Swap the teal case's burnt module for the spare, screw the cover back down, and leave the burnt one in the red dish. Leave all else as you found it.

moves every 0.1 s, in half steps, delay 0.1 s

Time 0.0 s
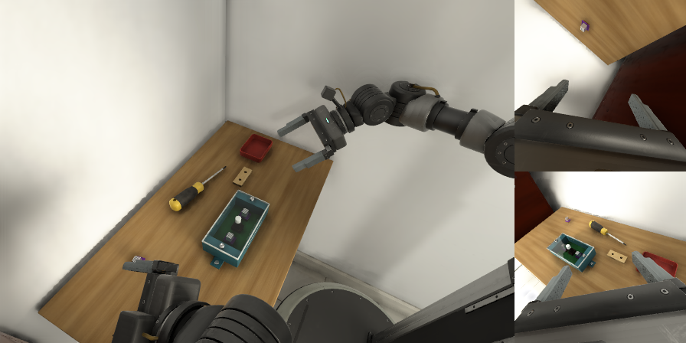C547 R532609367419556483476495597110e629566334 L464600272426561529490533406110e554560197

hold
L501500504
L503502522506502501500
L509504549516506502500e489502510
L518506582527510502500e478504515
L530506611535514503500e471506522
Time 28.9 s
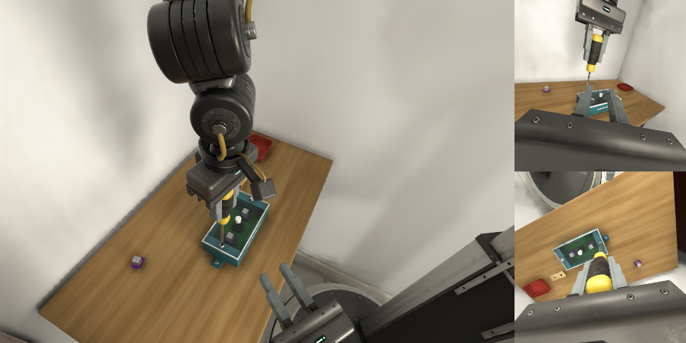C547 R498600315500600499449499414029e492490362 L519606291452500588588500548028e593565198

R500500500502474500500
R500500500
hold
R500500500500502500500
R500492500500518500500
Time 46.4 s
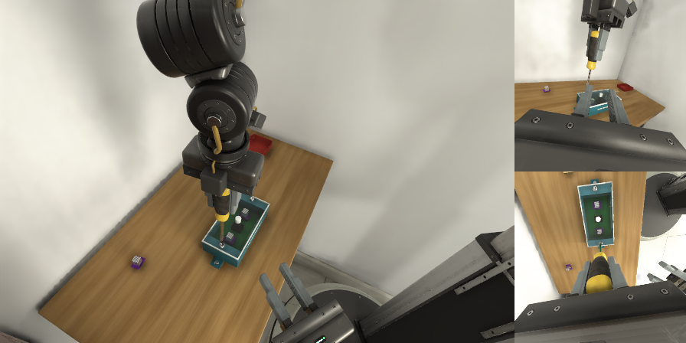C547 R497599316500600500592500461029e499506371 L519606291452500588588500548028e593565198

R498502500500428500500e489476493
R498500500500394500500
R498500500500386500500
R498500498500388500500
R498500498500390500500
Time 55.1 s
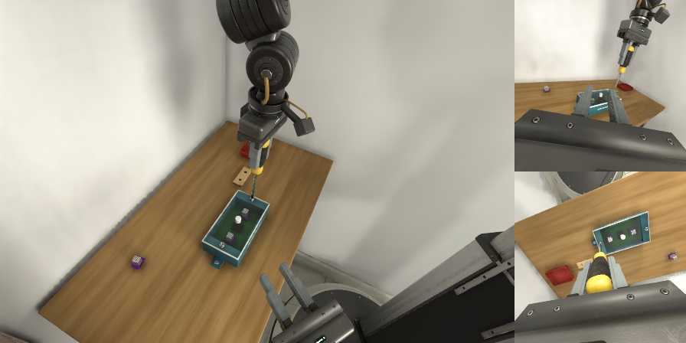C547 R514599348500600500445500416029e507493397 L519606291452500588588500548028e593565198

R497494496500604500500
R498498498500618500500e505506503
R498500498500618500500
R498500500500618502500
R498500502500620502500e505506505
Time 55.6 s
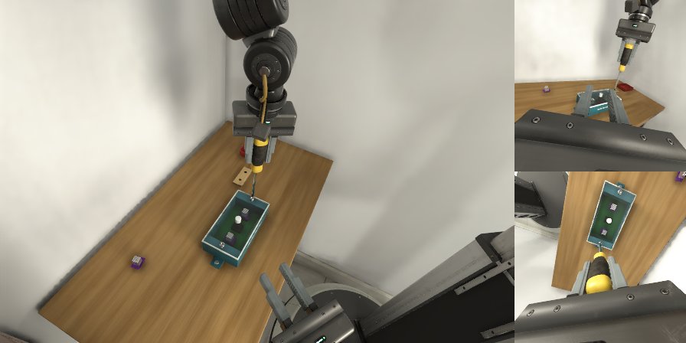C547 R513598347501600500400501499029e508494398 L519606291452500588588500548028e593565198

R496498501500620500500
R498498500500618500500
R498500502500620502500
R498500502500620502500
R499500504500618500500e505504505
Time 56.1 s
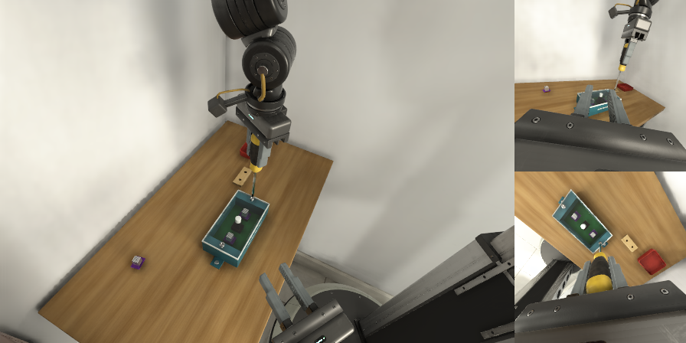C547 R512598347500600500455500589029e510497400 L519606291452500588588500548028e593565198

R501500504500620500500
R500498502500620500500
R502498502500620500500
R502500502500620500500e507506505
R502500502500622502500
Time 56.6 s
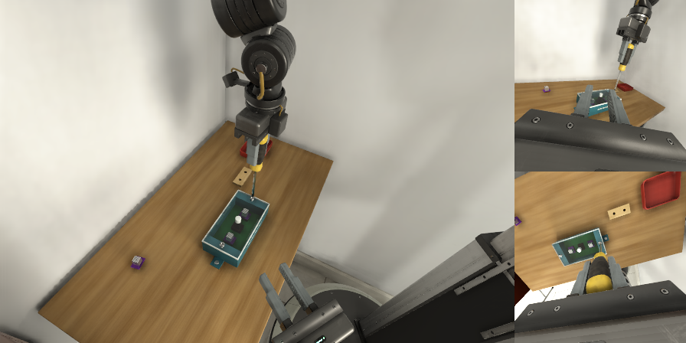C547 R513598348501600500561499579029e512499402 L519606291452500588588500548028e593565198

R504500501500620502500
R506500501500618500500e505506503
R504498499500618500500
R502500498500616500500
R502508500500600500500
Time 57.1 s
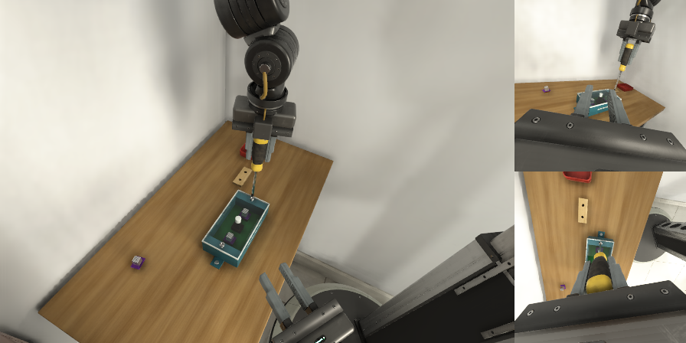C547 R513598349500600500598500480029e514500403 L519606291452500588588500548028e593565198

R502514500500570500500
R500510500500496500500e500504498
R498504502500422500500e495494497
R498502502500386498500
R498502500500380500500e491490493
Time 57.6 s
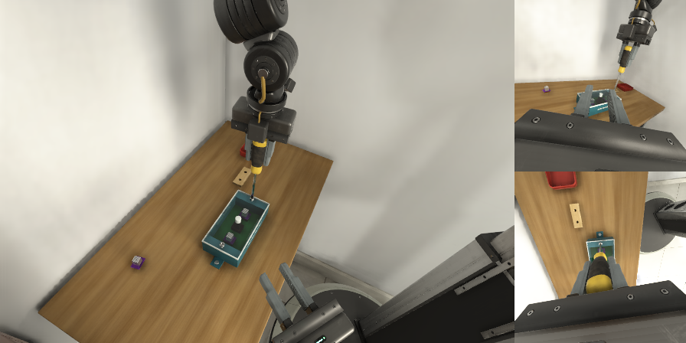C547 R513600349500600500598500479029e515502403 L519606291452500588588500548028e593565198

R498502500500382500500
R498502498502382500500
R498502498502380500500
R498502498500380498500e491490491
R500502498500380498500
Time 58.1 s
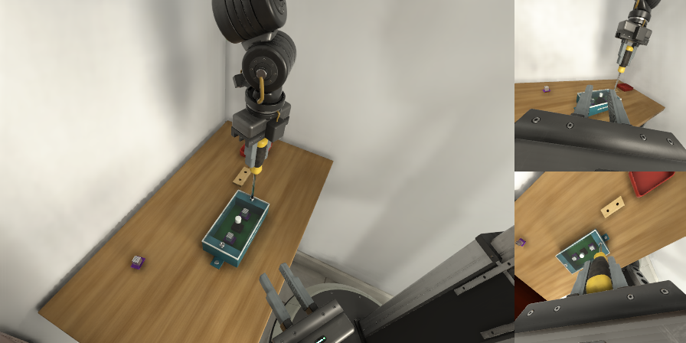C547 R512600348500600500562500578029e513500402 L519606291452500588588500548028e593565198

R502502498500378500500
R502502498500378500500e490492489
R502502498502380500500
R501502496502380498500
R502502498502380498500
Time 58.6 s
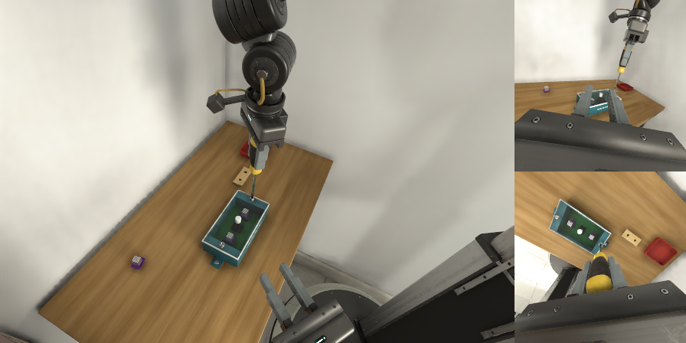C547 R512600347500600500456500590029e510497400 L519606291452500588588500548028e593565198

R504502499500382500500e491488493
R504502499500382500500
R504502499502380498500
R502502500502380498500
R502502502500378498500e493490493
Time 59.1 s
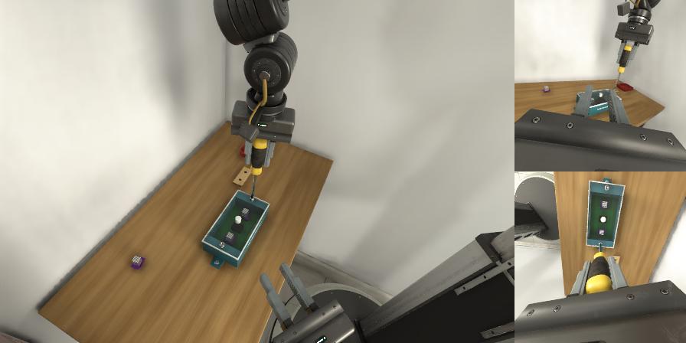C547 R513600347500600500400500500029e508495397 L519606291452500588588500548028e593565198

R504502501500380498500
R504502501500380500500
R502502502500388500500
R500502502500430498500e495492495
R500502500500474500500
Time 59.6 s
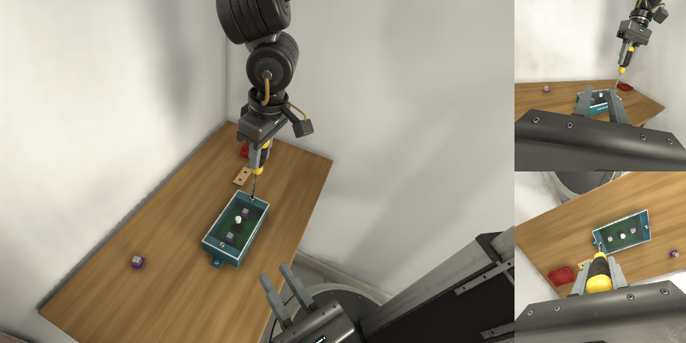C547 R514600347500600500450500413029e507493396 L519606291452500588588500548028e593565198

hold
R500502500500500500500
R500500500500504500500
R500494500500520500500
R500486500500542500500
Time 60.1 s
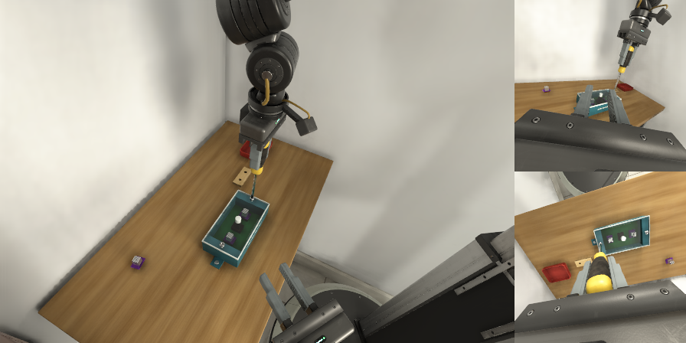C547 R514600347500600500452500412029e506492396 L519606291452500588588500548028e593565198

R498488498500576500500
R497494496500604500500
R498498498500618500500e502504502
R498500500500620500500
R496500499500620500500
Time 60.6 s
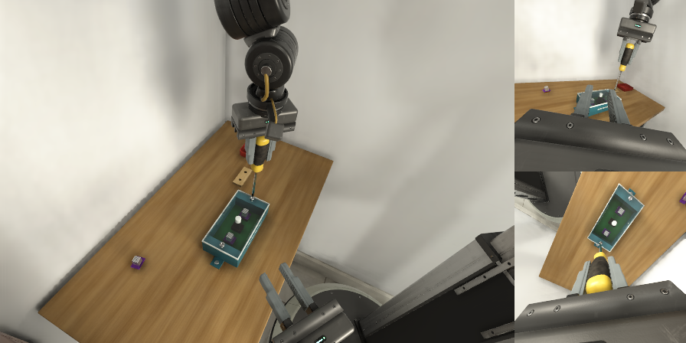C547 R513598347500600500403500478029e507492397 L519606291452500588588500548028e593565198

R498500500500618500500
R498500502500620502500e505506505
R498500502500618502500
R496498501500620500500
R498498502500618500500
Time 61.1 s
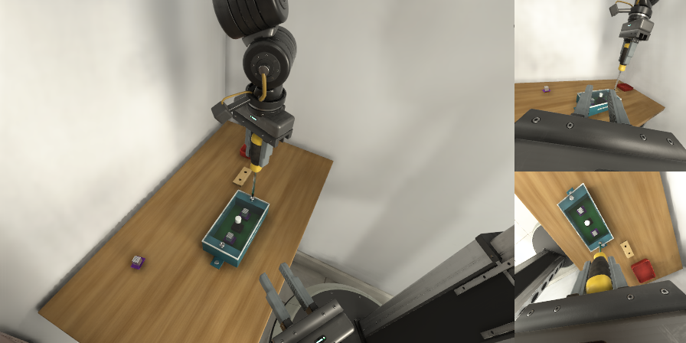C547 R512598347500600500437500578029e509494399 L519606291452500588588500548028e593565198

R501500504500618500500e507506505
R501500504500618500500
R500498502500620500500
R502500502500620500500
R503500504502620500500e505506503
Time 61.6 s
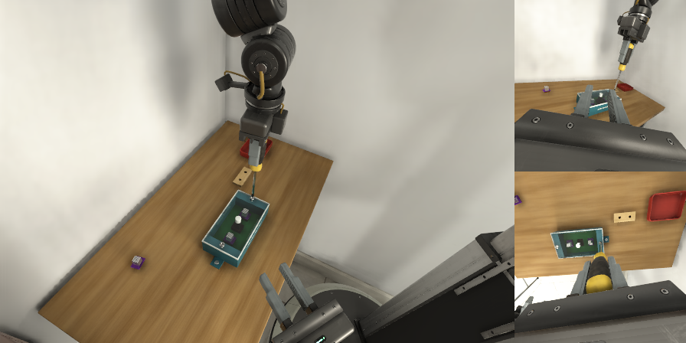C547 R512598348500600500542500591029e511497401 L519606291452500588588500548028e593565198

R502500502502620500500
R502500500500618502500
R504500501500620502500e507508505
R504498499500622500500
R504500499500616500500
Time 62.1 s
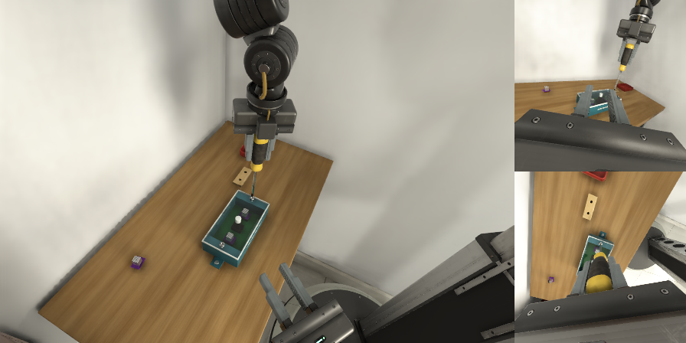C547 R513598349500600501600500502029e513499402 L519606291452500588588500548028e593565198

R504508499500600500500
R502514498500570500500e504512501
R500512500500496500500e498500498
R498504502500422500500e496492499
R498502500500386500500
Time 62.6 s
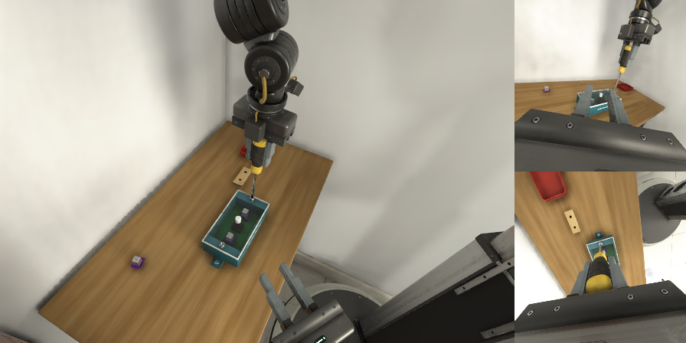C547 R513600348500600500591500458029e514501402 L519606291452500588588500548028e593565198

R498502500500380500500
R498502500500380498500e491490493
R498502498500378498500
R498502498500378498500
R499502496500378500500e491492491
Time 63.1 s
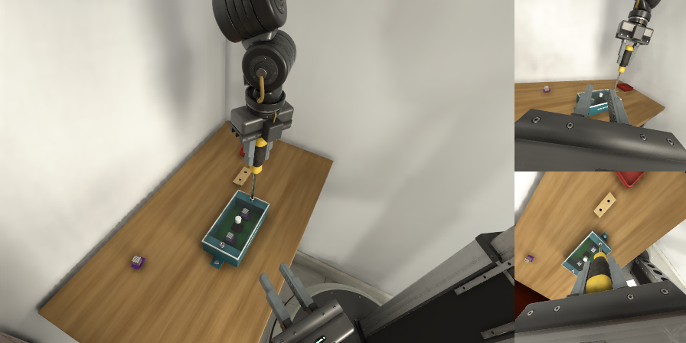C547 R512600348500600500578500563029e512499401 L519606291452500588588500548028e593565198

R500502498500380500500
R500502498500378498500
R500502498500380498500e490490489
R502502498500380500500
R504502497500380500500
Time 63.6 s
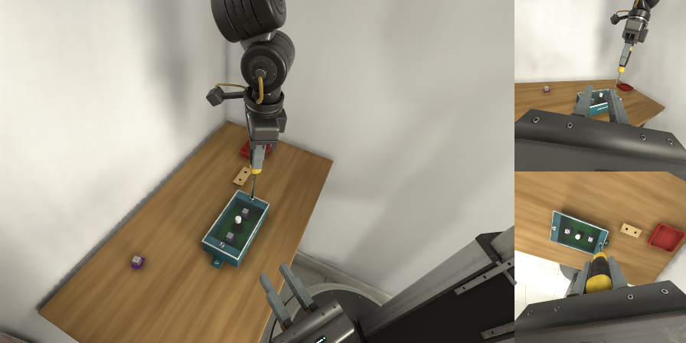C547 R512600348500600500478500598029e510496399 L519606291452500588588500548028e593565198

R504502497502378498500
R504502497502380498500e488492488
R504502499500382498500
R504502499500380498500e490490487
R504502499502380500500
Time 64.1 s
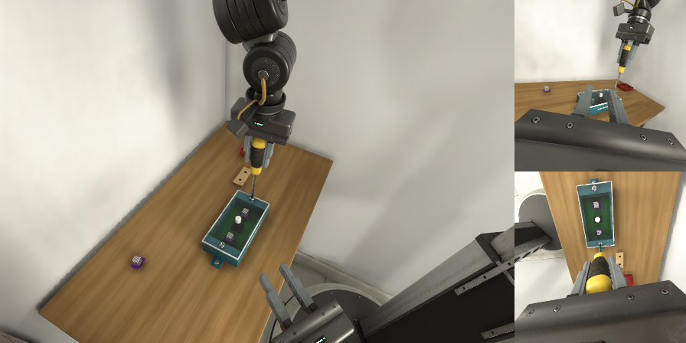C547 R513600347500600500403500523029e508494397 L519606291452500588588500548028e593565198

R504502501502378500500e502508498
R503502504500380498500
R503502504500380498500
R503500504500390500500
R502494502502450500500
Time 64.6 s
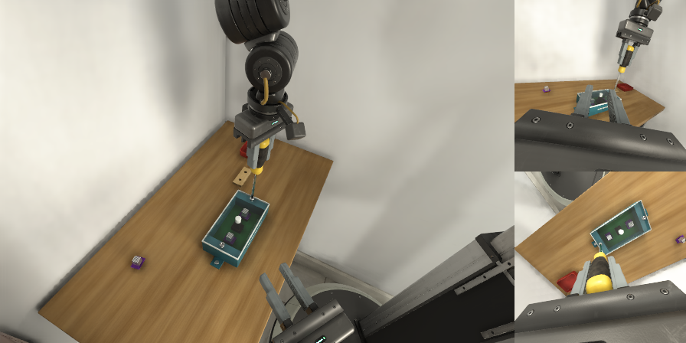C547 R514600347500600500437500422029e508494397 L519606291452500588588500548028e593565198

R500486500502516500500
R498488498502572500500e496492499
R497494496500604500500
R498498498500616500500
R498500500500618502500
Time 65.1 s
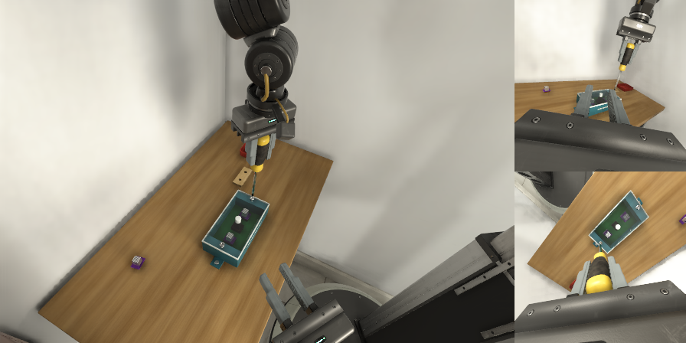C547 R513598347501600500410501457029e507493397 L519606291452500588588500548028e593565198

R496500501500618502500e505506505
R498500500500620500500
R496498501500620500500
R498500502500620502500e507508507
R498500502500620502500
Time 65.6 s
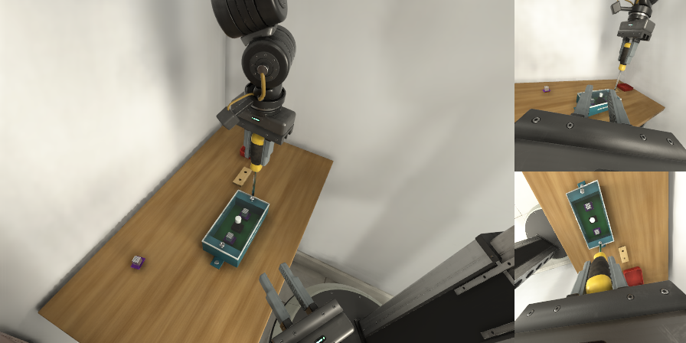C547 R512598347501600500421500562029e509495399 L519606291452500588588500548028e593565198

R500500502500618500500
R498498502500620500500e505504505
R501500504500620502500
R500500502500620502500
R502500502500620500500
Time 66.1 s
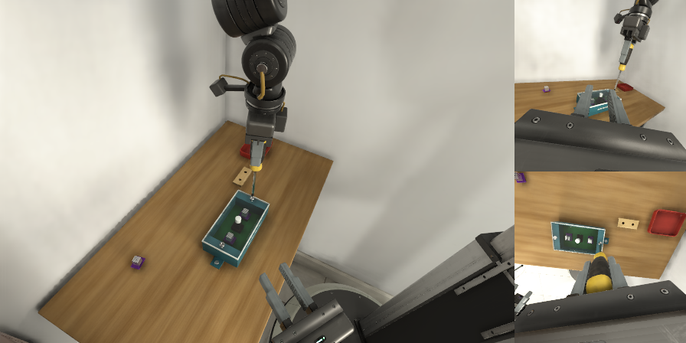C547 R512598348500600500521500598029e511497401 L519606291452500588588500548028e593565198

R502498502500620500500e505504503
R505500503500618500500
R502500502500618500500
R504500499500620500500e505506503
R504498499500620500500
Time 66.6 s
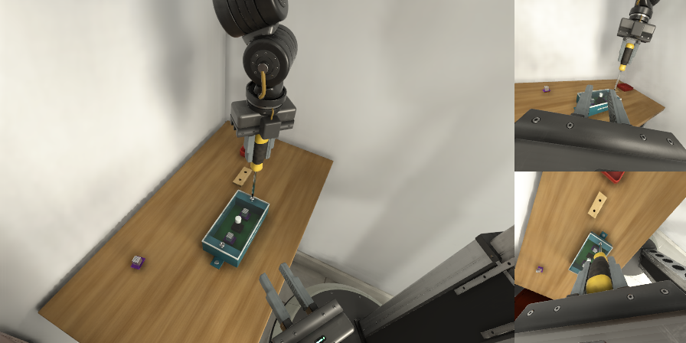C547 R513598349500600500597500524029e513499402 L519606291452500588588500548028e593565198

R502498500500612500500
R502500500500568500500
R502500500500524500500
hold
hold
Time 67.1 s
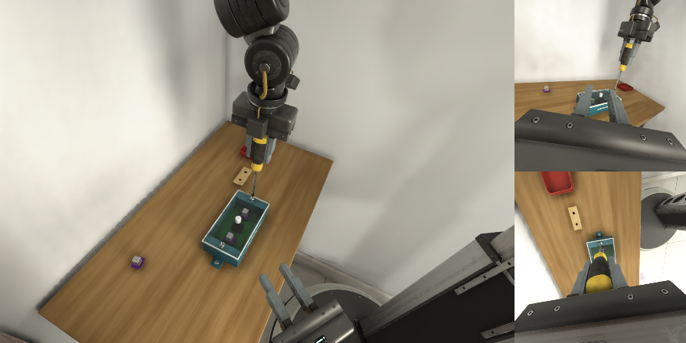C547 R513598349500600500592500461029e514501403 L519606291452500588588500548028e593565198

R502508498500532500500
R502514498500550500500
R500510500500492500500e497502496
R498504502500420500500e494492497
R498502500500386500500
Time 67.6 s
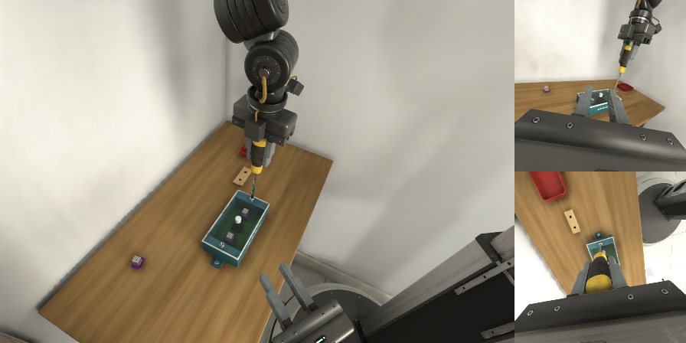C547 R513600348500600500591500458029e515502403 L519606291452500588588500548028e593565198

R498502500500380500500
R498502500500380498500e491488495
R498502498500378498500
R498502498500378498500
R500502498500380498500
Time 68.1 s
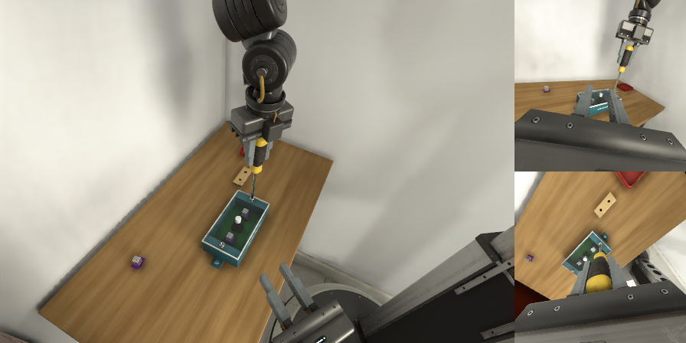C547 R512600348500600500578500563029e513499402 L519606291452500588588500548028e593565198

R499502496500382498500e489490491
R501502496500380500500
R501502496500378500500
R502502498500380498500e491490491
R502502498500378498500
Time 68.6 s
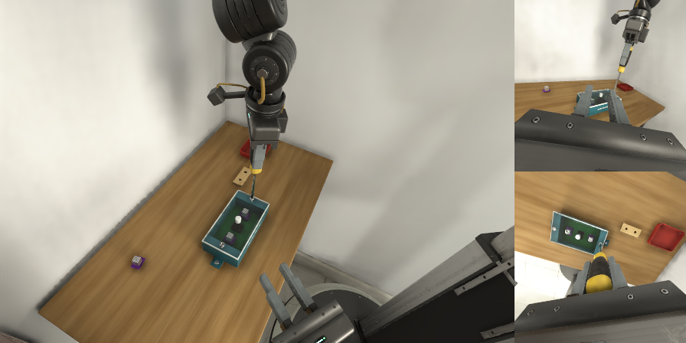C547 R512600348499600500477500597029e511497400 L519606291452500588588500548028e593565198

R504502497500380498500
R504502497502380498500
R504502499502380498500e490492489
R504502499500380498500
R504502501500382498500e491486491
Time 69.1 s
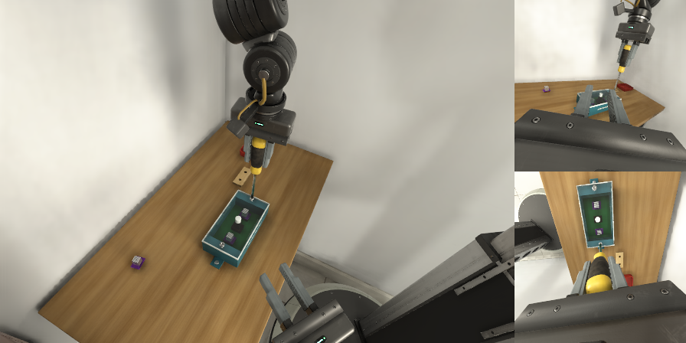C547 R513600347500600500402500522029e508495398 L519606291452500588588500548028e593565198

R504502501502380500500
R504502501502380500500
R502502502502380498500
R501500504502392498500
R500494502500448500500
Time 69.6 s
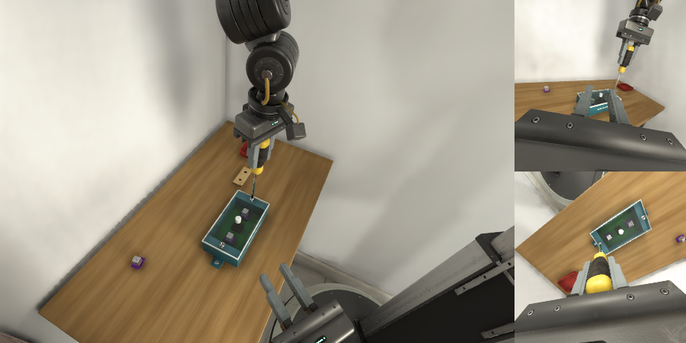C547 R514599347500600500436500423029e507492396 L519606291452500588588500548028e593565198

R500486500500516500500e496486501
R498486498502572500500
R497494496502604500500
R498500498500616500500
R496500499500618502500e505508507
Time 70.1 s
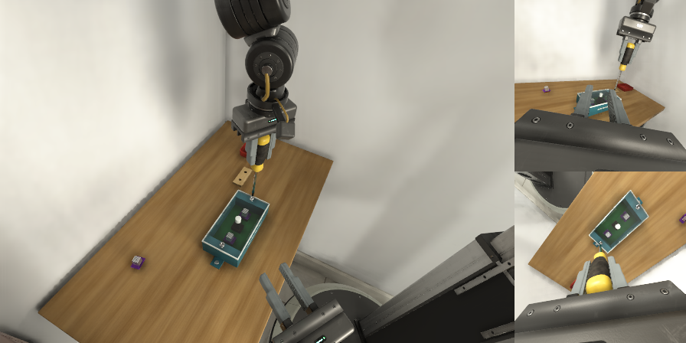C547 R513598347501600501410501457029e506491396 L519606291452500588588500548028e593565198

R498500500500618502500
R498500500500620502500
R498498502500618500500e507506507
R498498502498620500500
R498500502500620502500e505504507
